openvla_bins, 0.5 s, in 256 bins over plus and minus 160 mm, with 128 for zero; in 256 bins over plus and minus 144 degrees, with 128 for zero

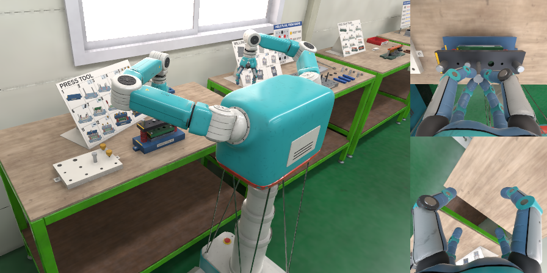R 208 -285 1599, -6 85 53, -59 -46 67, 94, tips 0 -53 123, 53 0 123, 0 54 123, -54 0 123. L -200 -122 1362, -9 84 54, 7 -54 84, 11, tips 0 13 122, 14 0 122, 0 -11 122, -10 0 123. Base. Camera 801, 7 -85 -53

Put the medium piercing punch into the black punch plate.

128 128 128 128 128 128 189 128 128 128 128 128 128 128 128 128 128 128 128 128 132 130 128 128 128 0 128 128 128 128 128 128 128 128 128 128 128 128 128 128 128
